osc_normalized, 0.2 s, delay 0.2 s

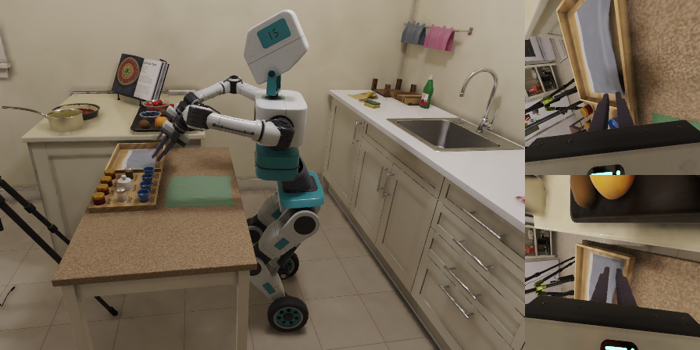R 618 -230 76, 62 8 -78, -77 -10 -63, 16. L 586 5 76, 62 8 -78, -77 -10 -63, 16. Base. Camera 179 1539 744, -5 -90 -44, -100 3 4

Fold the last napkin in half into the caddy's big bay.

[-0.127, 0.059, 0.074, -0.007, 0.129, -0.003, 0.55, -0.123, 0.055, 0.076, -0.010, 0.130, 0.000, 0.55, 0.000, 0.000, 0.000]
